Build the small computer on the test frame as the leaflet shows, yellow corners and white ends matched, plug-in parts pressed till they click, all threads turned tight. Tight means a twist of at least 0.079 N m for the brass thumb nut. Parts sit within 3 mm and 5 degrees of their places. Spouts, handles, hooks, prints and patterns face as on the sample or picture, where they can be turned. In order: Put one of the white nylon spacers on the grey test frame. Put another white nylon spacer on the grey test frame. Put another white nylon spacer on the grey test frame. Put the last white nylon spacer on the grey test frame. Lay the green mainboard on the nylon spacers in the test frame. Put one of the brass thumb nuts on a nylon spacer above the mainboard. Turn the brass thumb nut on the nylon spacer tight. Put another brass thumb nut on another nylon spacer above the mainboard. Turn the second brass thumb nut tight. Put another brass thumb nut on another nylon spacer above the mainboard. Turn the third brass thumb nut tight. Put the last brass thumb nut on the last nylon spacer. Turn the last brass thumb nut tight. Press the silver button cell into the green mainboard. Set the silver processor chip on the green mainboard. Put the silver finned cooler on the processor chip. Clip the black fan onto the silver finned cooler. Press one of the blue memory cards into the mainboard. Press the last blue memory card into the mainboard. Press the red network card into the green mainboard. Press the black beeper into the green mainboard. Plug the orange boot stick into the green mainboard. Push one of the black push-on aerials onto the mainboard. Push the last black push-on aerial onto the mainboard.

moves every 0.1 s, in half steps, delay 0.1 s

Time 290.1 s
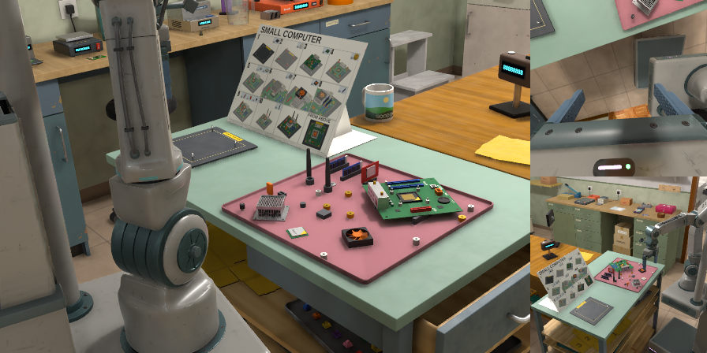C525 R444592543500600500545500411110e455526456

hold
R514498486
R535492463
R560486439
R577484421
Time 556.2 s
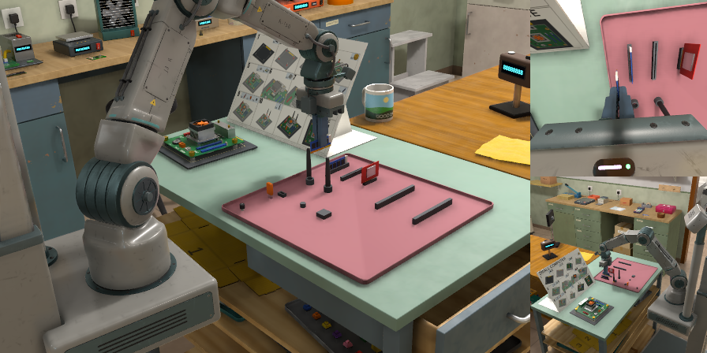C525 R524644592501600500563500423002e461547544

R389500562501504502500
R391500561501504502500
R390500559500504500500
R389500562500504500500e444502517
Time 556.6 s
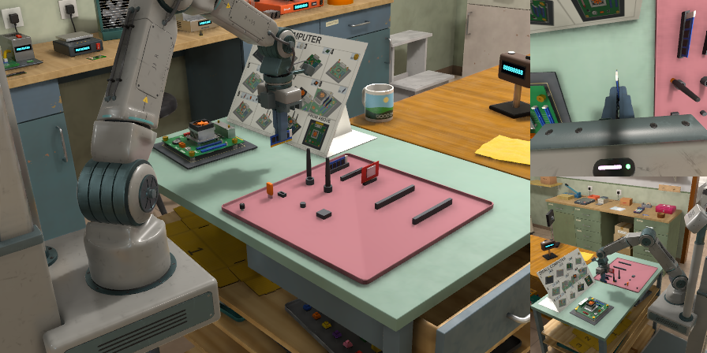C525 R501644605500600500561500421002e450545546

R389500562500504500500
R391500561501504502500
R392500558
R395504557500502500500
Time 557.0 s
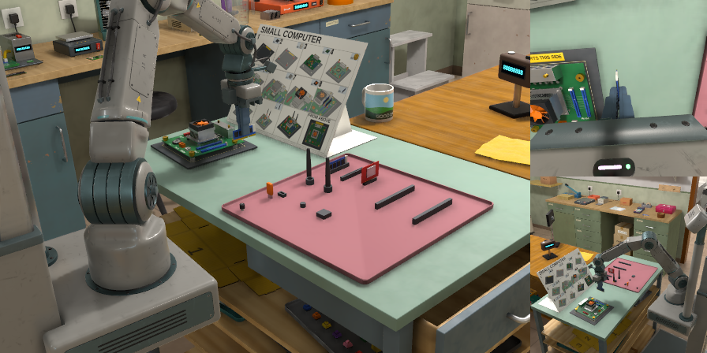C525 R478644618500600500559500419002e440546550

R404512552500502500500
R431526537
R457534523
R483526511
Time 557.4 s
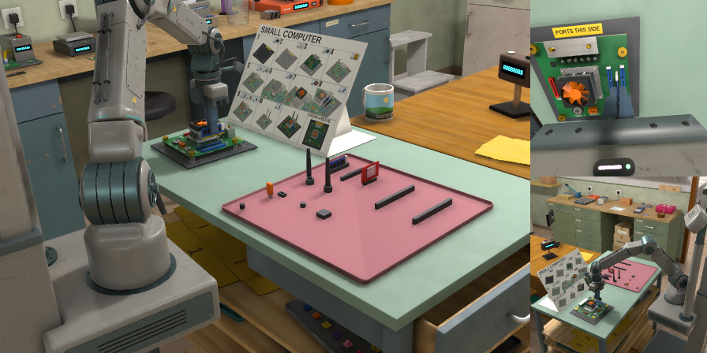C525 R459647628500600500557500418002e432549554

hold
R500500500
R500500500500502500500
R500500500
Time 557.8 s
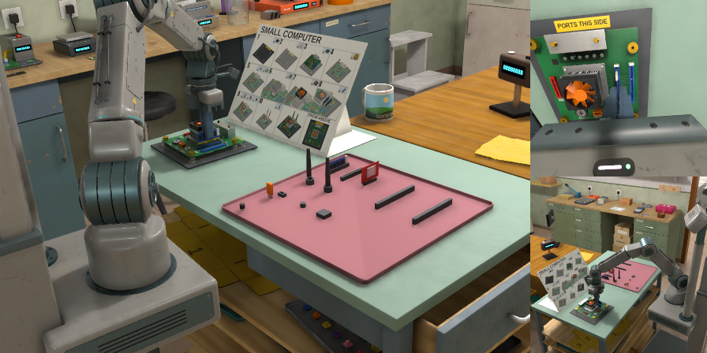C525 R457650630500600500557500418002e431551556

hold
hold
R499504498
R499508498
R500510500
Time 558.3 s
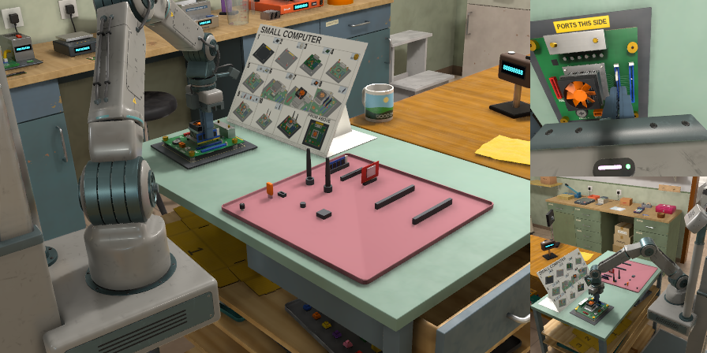C525 R457650630500600500557500418002e431551556

R500510500
R500510500
R499510498
hold
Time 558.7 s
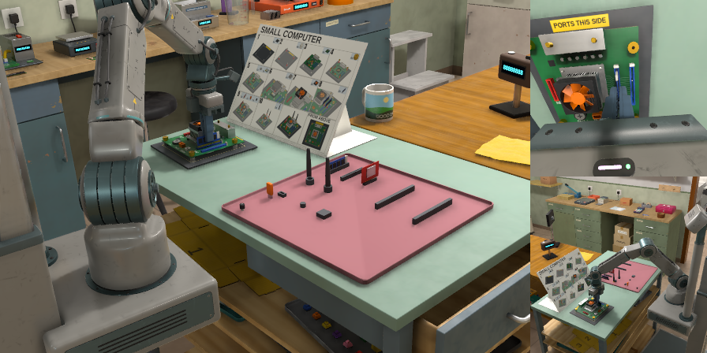C525 R457652630500600500557500418002e431551557

hold
R502506499
R502512499
R502516499
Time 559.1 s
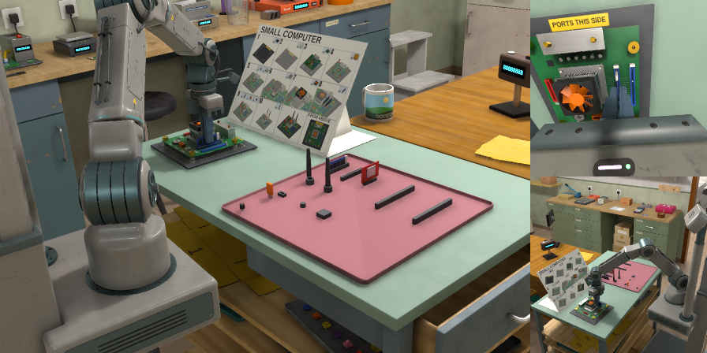C525 R457653630500600500557500418002e431552557

R500520500
R500526500
R500530500
R500532500
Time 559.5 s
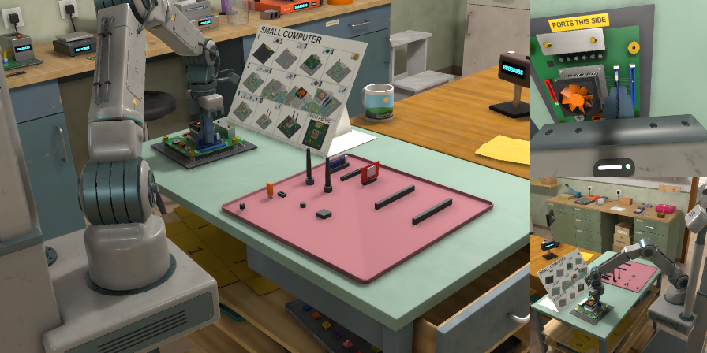C525 R457653630500600501557500418002e431552558

R502530499
R502516499
R502504499
R500500500
hold
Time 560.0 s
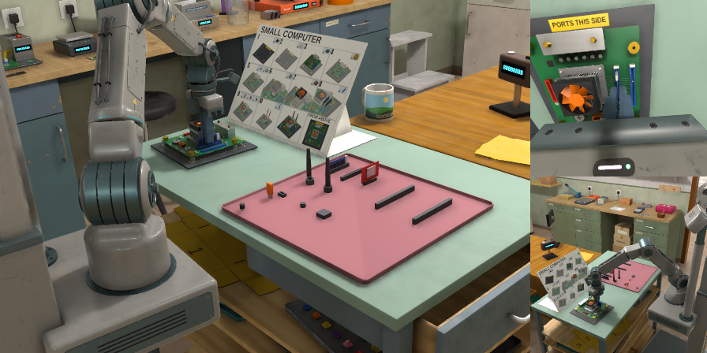C525 R457653630500600500557500418002e431552557

hold
R502500499500500500510
hold
hold
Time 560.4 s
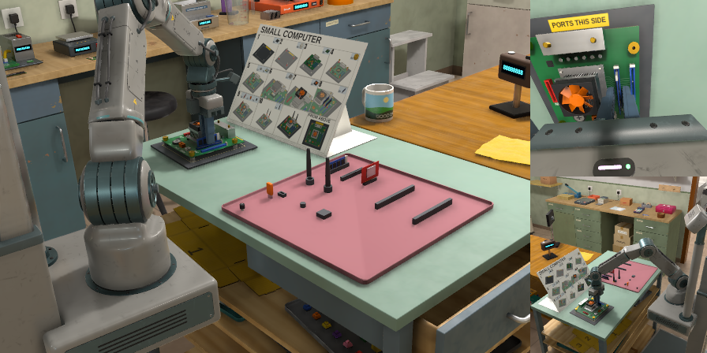C525 R457653630500600500557500418012e431552557

hold
R500494500
R500470500
R505444496
R527440486500498500500
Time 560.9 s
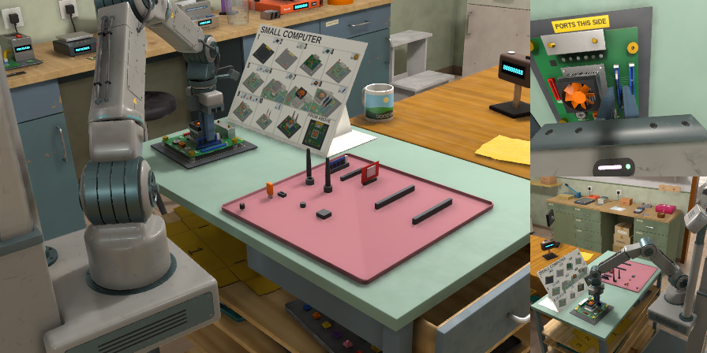C525 R457649630500600500557500418012e431551557

R552452474500498500504e514480475
R581474460500498500500
R599490452500496500500
R612504445500496500500
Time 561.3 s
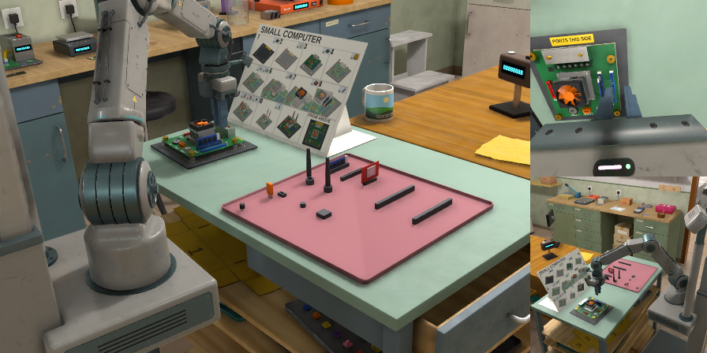C525 R469641624500600501558500419016e434547551

R615508443500496500500
R615508443500496500500
R615510443500496500500
R615510443499496498500
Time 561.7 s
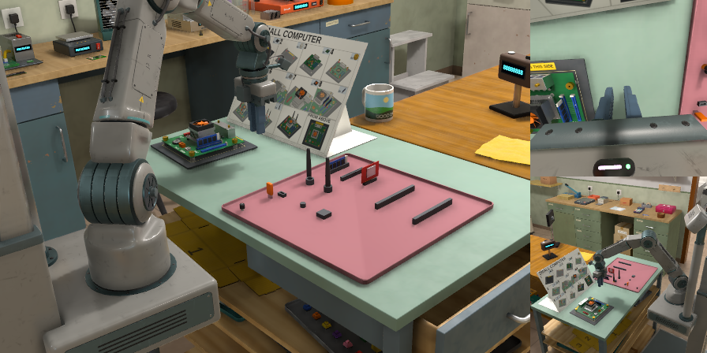C525 R493643612500600501560501420016e445545548

R613510444499494498500
R616508445
R615510443500496500500e556518500
R610514445500496500500
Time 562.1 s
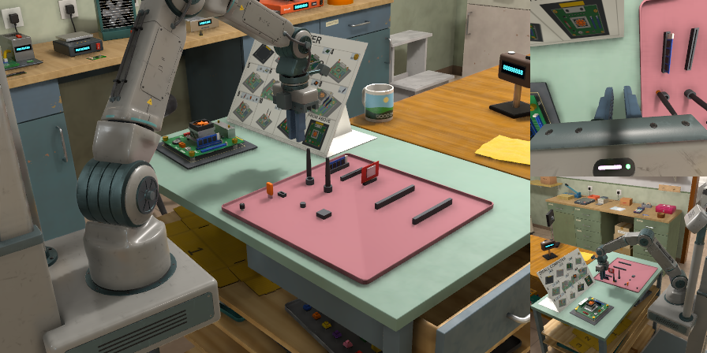C525 R516644600500600500563500422016e457547546

R599518452
R578530462500498500500
R550536474
R522526490
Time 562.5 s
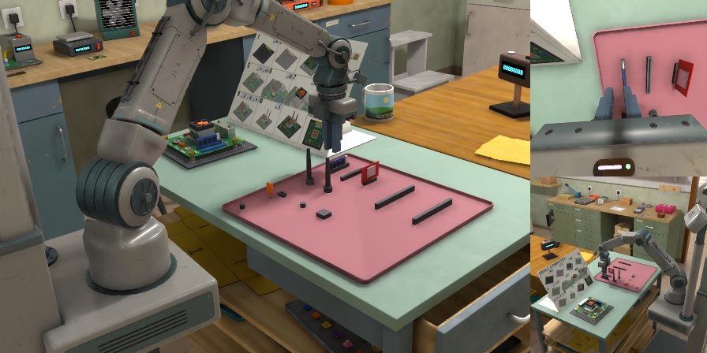C525 R535649591500600500565500424016e468552546

hold
R500500500
hold
R500502500
R498512501
